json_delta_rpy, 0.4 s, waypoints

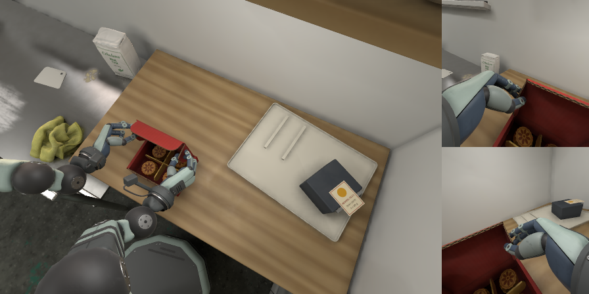R 518 -104 924, 79 36 -50, 43 -90 3, 9, tips 16 31 104, 21 56 107, 4 49 105, -8 36 46. L 556 45 932, 53 -68 -50, -80 -60 -4, 8, tips 14 -31 103, 18 -54 108, 5 -49 104, -8 -36 47. Base. Camera 362 -272 1522, 33 11 -94, 25 -97 -2

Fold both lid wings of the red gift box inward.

{"right": {"position": {"x": -0.5, "y": -22.4, "z": 7.9}, "rotation": {"roll": -1.9, "pitch": 4.5, "yaw": 1.1}, "grip": 0.48, "thumb": {"thumb_x": -3.5, "thumb_y": -16.2, "thumb_z": 1.2}, "index": {"index_x": -1.8, "index_y": 10.3, "index_z": -3.7}, "middle": {"middle_x": 1.0, "middle_y": 20.4, "middle_z": -0.1}, "ring": {"ring_x": 0.0, "ring_y": -2.3, "ring_z": 7.5}}, "left": {"position": {"x": 8.9, "y": 18.9, "z": 6.9}, "rotation": {"roll": 3.9, "pitch": 3.4, "yaw": -1.1}, "grip": 0.51, "thumb": {"thumb_x": -1.8, "thumb_y": 17.0, "thumb_z": 1.4}, "index": {"index_x": 1.5, "index_y": -16.2, "index_z": -6.7}, "middle": {"middle_x": 0.4, "middle_y": -21.3, "middle_z": 0.3}, "ring": {"ring_x": 0.0, "ring_y": 1.9, "ring_z": 7.3}}, "base": {"forward": 0.1, "left": -0.2, "turn_left": 0.0}}
